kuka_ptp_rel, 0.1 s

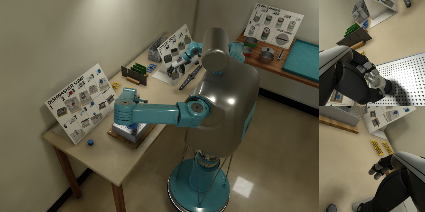R joints 31 71 -32 125 71 -57 1, 421 -269 123, 0 0 -100, 73 68 0, 70, tips 15 4 124, 24 89 125, 6 89 125. L joints 110 43 -124 109 88 -26 6, 479 122 115, -1 -1 -100, -51 86 -1, 28, tips 15 -24 125, 24 -68 126, 6 -67 125. Torso joints 301. Base. Camera -200 996 1241, 36 -60 -71, -84 -54 4

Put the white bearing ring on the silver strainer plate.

R: PTP_REL {A1 -5.38, A2 6.23, A3 0.69, A4 0.22, A5 -2.50, A6 6.98, A7 6.50}
R: GRIP(69.7)
L: PTP_REL {A1 0.74, A2 0.38, A3 0.47, A4 0.41, A5 1.01, A6 -0.83, A7 -0.52}
L: GRIP(31.9)
L: SET_thumb({thumb_x 0.0, thumb_y 1.6, thumb_z -0.1})
L: SET_index({index_x 0.6, index_y -1.3, index_z 0.2})
L: SET_middle({middle_x 0.0, middle_y -2.2, middle_z 0.1})
